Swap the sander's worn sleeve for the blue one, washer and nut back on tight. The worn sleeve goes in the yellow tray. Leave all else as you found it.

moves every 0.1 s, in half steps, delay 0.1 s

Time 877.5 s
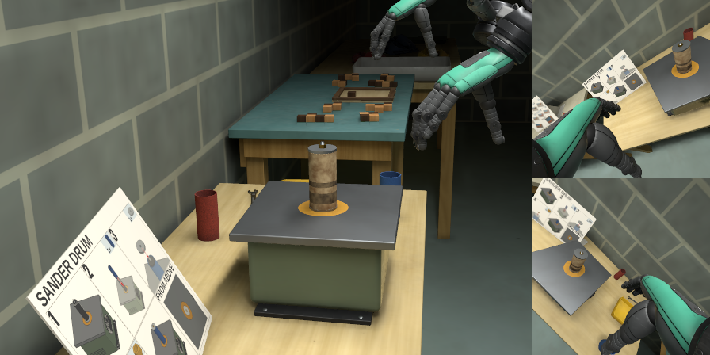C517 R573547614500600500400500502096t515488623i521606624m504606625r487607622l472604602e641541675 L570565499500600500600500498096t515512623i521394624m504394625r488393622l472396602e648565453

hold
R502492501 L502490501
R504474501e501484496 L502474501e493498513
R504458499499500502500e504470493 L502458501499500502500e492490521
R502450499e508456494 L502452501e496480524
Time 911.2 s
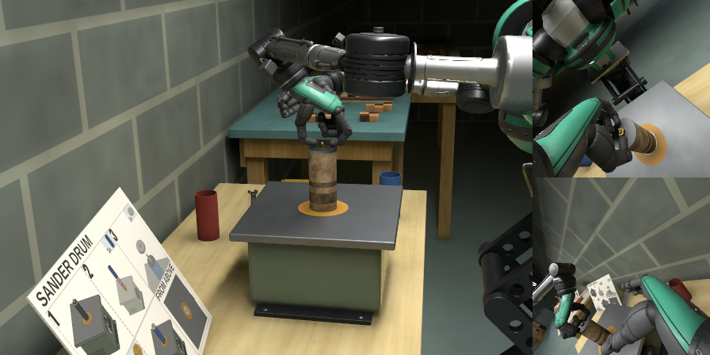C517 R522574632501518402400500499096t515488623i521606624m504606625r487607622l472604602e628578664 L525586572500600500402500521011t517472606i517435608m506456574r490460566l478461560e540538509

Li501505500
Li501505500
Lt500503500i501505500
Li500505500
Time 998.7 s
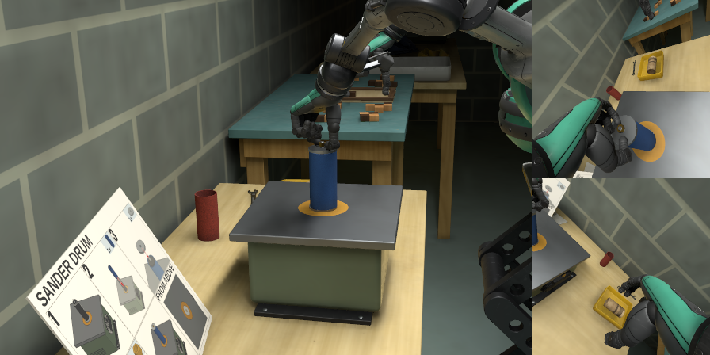C517 R557573651500600500400500508076t515501625i524592626m506592625r490540566l478539559e658554670 L524586570501600500557500418012t517472607i518434608m506457574r490460566l479461560e550509471

L500498500499396502500
L500496502499388502500
L502498501499384502500e494480609
L504498501498382500500
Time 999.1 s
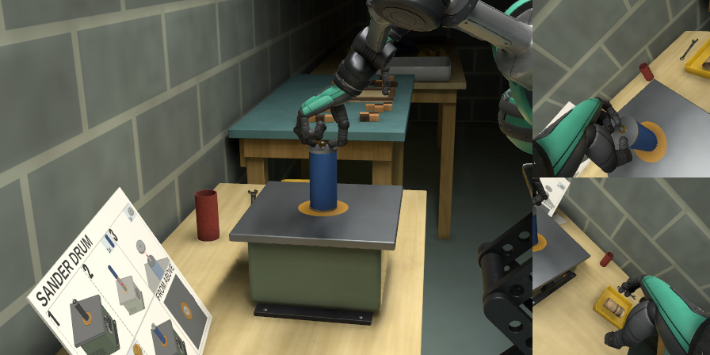C517 R557573651500600500400500508076t515501625i524592626m506592625r490540566l478539559e658554671 L524586570501600501596500474012t517472607i518434608m506457574r490460566l479461560e548508482

L504500501498382500500e503496611
L504502501496384499500
L505500503496384499500
L505498503498384499500e507524587
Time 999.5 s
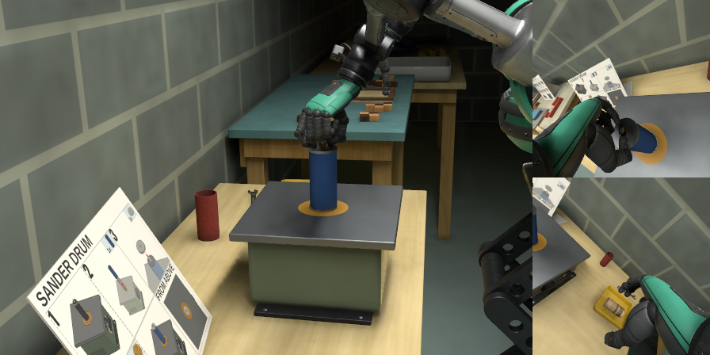C517 R557573651500600500400500508076t515501625i524592626m506592625r490540566l478539559e658554671 L524586570500600501580500560012t517472607i518434608m506457574r490460566l479461560e548509508

L505500503498382499500
L503498505498390500500e497546554
L503500505500410498500
L502502501498426499500e514506540
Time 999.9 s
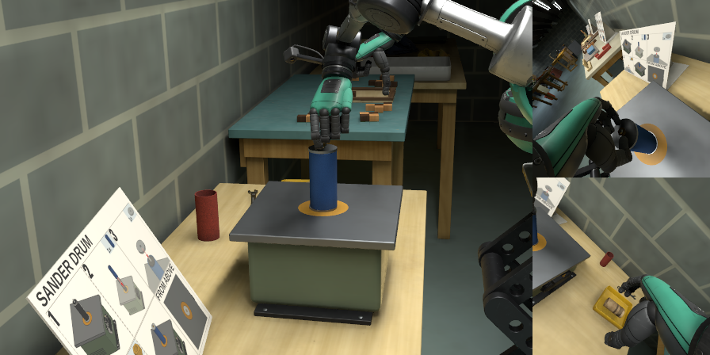C517 R557573651500600500400500508076t515501625i524592626m506592625r490540566l478539559e658554671 L525586571500600500523500597012t517472607i518434608m506457574r490460566l479461560e548514518

L501504498498434499500e547458556
L500496500500454502500e547452548
L499494502
hold
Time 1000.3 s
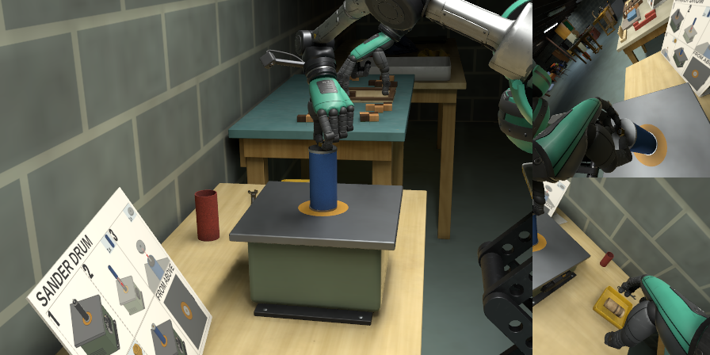C517 R557573651500600500400500508076t515501625i524592626m506592625r490540566l478539559e658554670 L525586571500600499478501598012t517472607i518434608m506457574r490460566l479461560e554511527

hold
hold
hold
Lt500498500i500502500
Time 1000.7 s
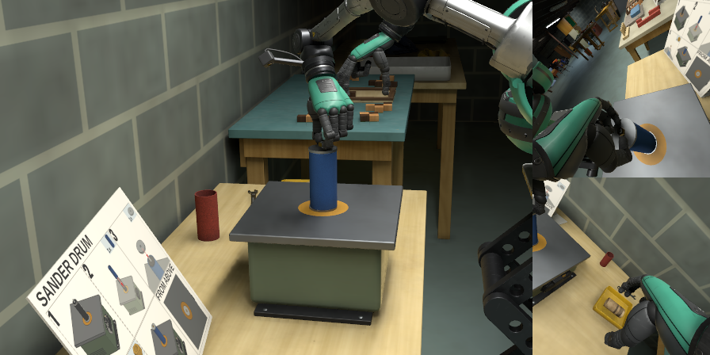C517 R557573651500600500400500508076t515501625i524592626m506592625r490540566l478539559e658554671 L525586571500600500477500597012t517472607i518434608m506457574r490460566l479461560e555510527

Lt500495500i500505500
hold
Li501505500
Li501505500
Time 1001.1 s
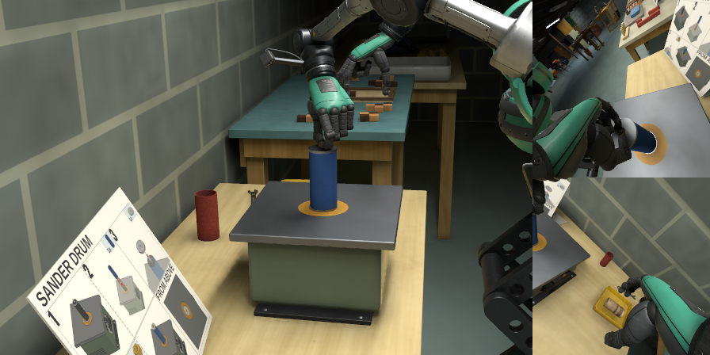C517 R557573651500600500400500508076t515501625i524592626m506592625r490540566l478539559e658554671 L525586572500600500477500597006t517468607i518438608m506457574r490460566l479461560e555510527

Lt501498500i501505500
Lt500503500i500505500
Lt500499499i500502499
Lt501495497i501505496m500500498r500500498l500500498
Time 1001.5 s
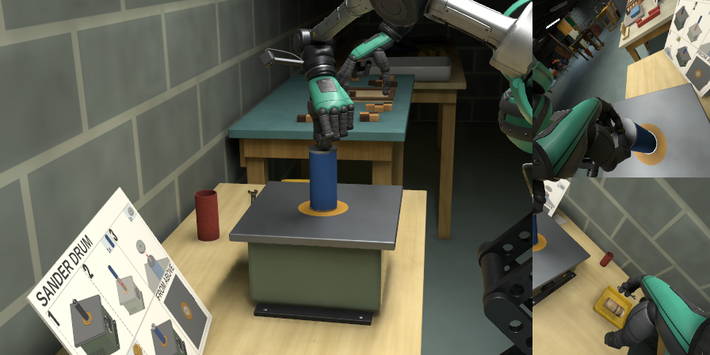C517 R557573651500600500400500508076t515501625i524592626m506592625r490540566l478539559e658554671 L525586571500600500477500597004t517468607i518442609m506457574r490460566l479461560e555510527

Lt501491495i502508494m500500497r500500497l501500497
L500500500500502500500t501492496m500500497
L501500498500536500500t501492496i502510495m500500497r500500497l501499497e492496485
L501500496500578498500m500500497r500500497e477502456
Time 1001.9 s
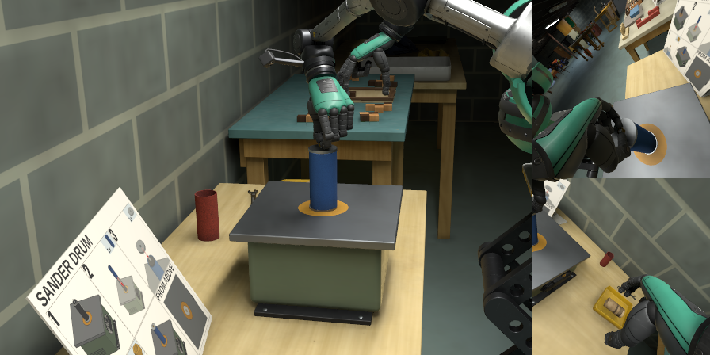C517 R557573651500600500400500508076t515501625i524592626m506592625r490540566l478539559e658554671 L525586571500600500479500598002t518466606i519442608m506457571r490460563l479461557e555510527

L501500496500608498500m500500497l500500498e465508435
L499500496502614500500m500500497r500500497l500500498
L500500498502616500500
L499500496500616500500t500492496m500500497r500499497l500499498
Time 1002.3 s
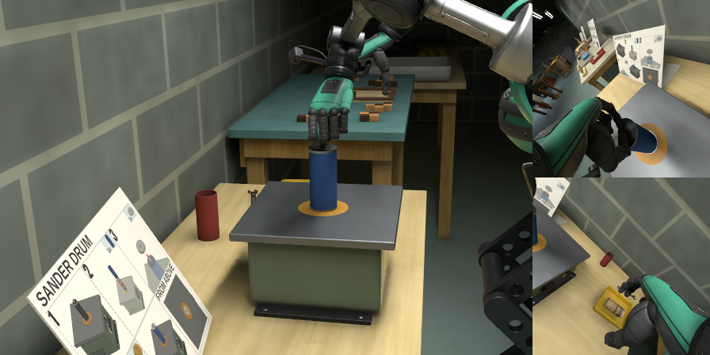C517 R557573651500600500400500508076t515501625i524592626m506592625r490540566l478539559e658554670 L525586571500600500549500587001t518466606i520444608m506457567r490460560l479460554e550510516

L499500496500616500500e490482412
L499500496502616500500
L500500498501616498500m500499498r499499498l500499498
L501500498500616498500
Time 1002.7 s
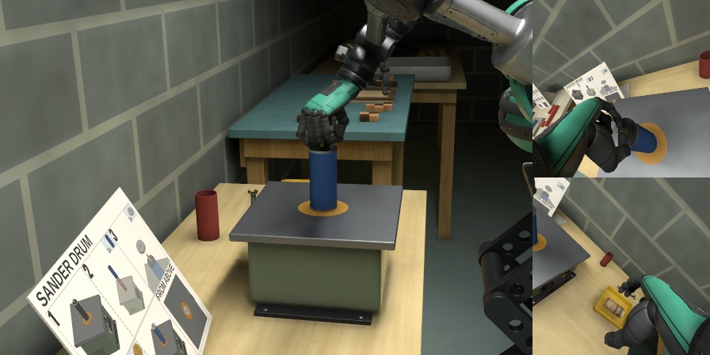C517 R557573651500600500400500508076t515501625i524592626m506592625r490540566l478539559e658554670 L524586571500600500597500525001t518466606i520444608m506457565r490459558l479459553e548506500

L501500498500616500500
L501500498502616500500m500499499r500498499e506526391
L503500497501610498500
L503500497501602498500
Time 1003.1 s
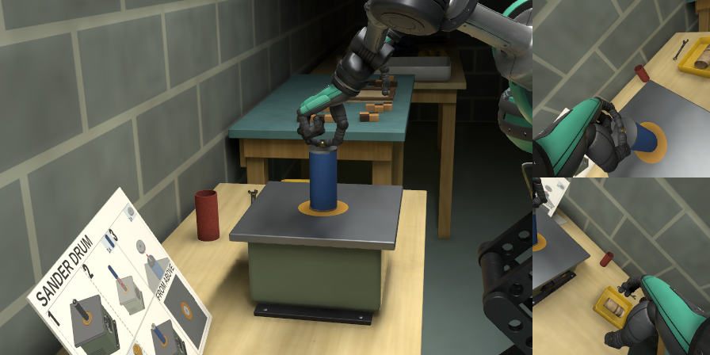C517 R557573651500600500400500508076t515501625i524592626m506592625r490540566l478539559e658554670 L523586571500600499586500448001t518465606i520443608m506455563r490458556l478458551e547510479

L502502500504594499500
L502502500504586499500
L501500498503582497500e493538481
L502500500501582498500
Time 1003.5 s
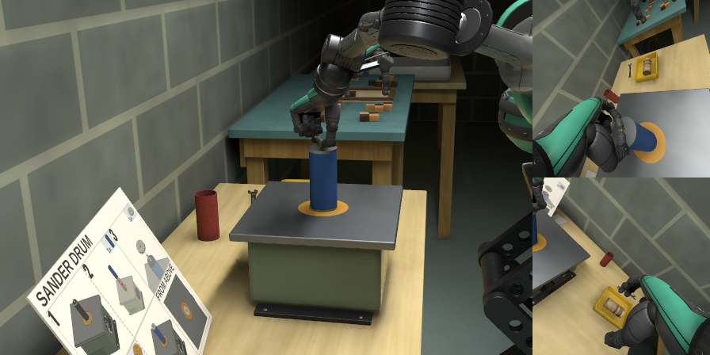C517 R557573651500600500400500508076t515501625i524592626m506592625r490540566l478539559e658554670 L523586571500600499532499405001t517465605i520442608m506455563r490457556l478458551e547519467

L502500500501588498500
L502502500501592498500e475564523
L502502500501602498500
L502500501501610498500
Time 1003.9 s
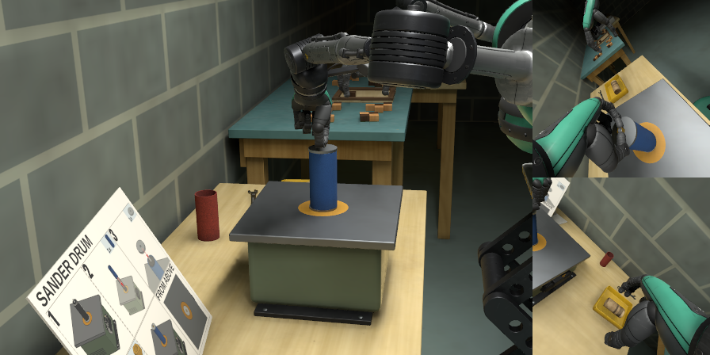C517 R557573651500600500400500508076t515501625i524592626m506592625r490540566l478539559e658554670 L523586571499600499478499402001t517465605i520442608m506455563r490457556l478458551e544528469

L502500501501616498500t502494498e475538589
L504500501501616498500
L504500501500616498500e489512614
L504500499500616498500
